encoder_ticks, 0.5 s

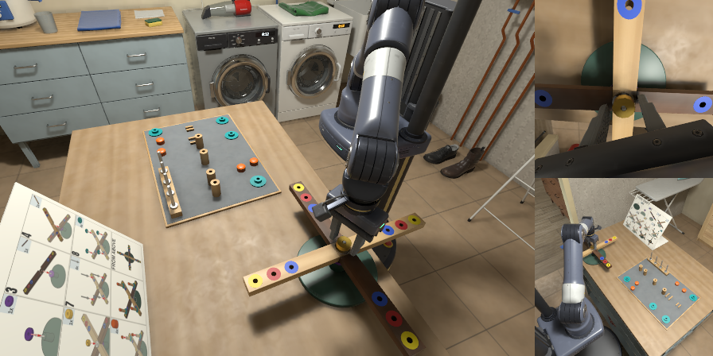R joints -54 54 57 0 68 31, 400 470 109, 0 0 -100, 39 -92 0, 44. Torso joints 533. Base. Camera 696 766 636, -27 -69 -67, -94 34 2
1433,2665,2702,2047,2827,2405,44,533,0,0,2048

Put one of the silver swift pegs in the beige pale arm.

1507,2597,2728,2042,2856,2331,25,533,0,0,2048
